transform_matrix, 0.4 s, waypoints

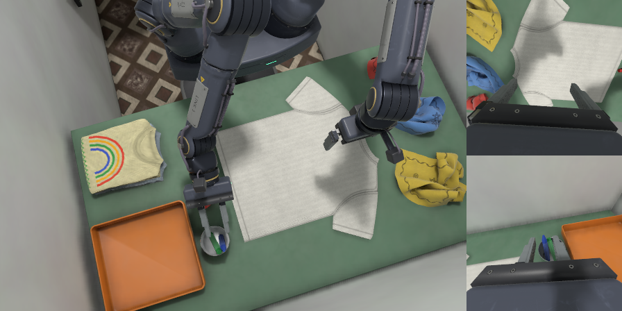R 606 -227 135, 89 -6 -46, -9 -100 -4, 35. L 496 144 193, 0 0 -100, 0 -100 0, 110. Base. Camera 653 -196 984, -24 7 -97, 29 96 0
right matrix: 0.452 -0.086 0.888 0.606 -0.071 -0.996 -0.060 -0.227 0.889 -0.036 -0.456 0.135; gripper: 0.035
left matrix: 1.000 0.000 -0.002 0.496 0.000 -1.000 0.000 0.144 -0.002 0.000 -1.000 0.193; gripper: 0.110
base: 0.000 0.000 0.000

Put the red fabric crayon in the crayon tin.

right matrix: 0.649 -0.428 0.629 0.574 -0.367 -0.900 -0.234 -0.225 0.666 -0.079 -0.742 0.134
left matrix: 1.000 0.000 -0.001 0.496 0.000 -1.000 0.000 0.144 -0.001 0.000 -1.000 0.193
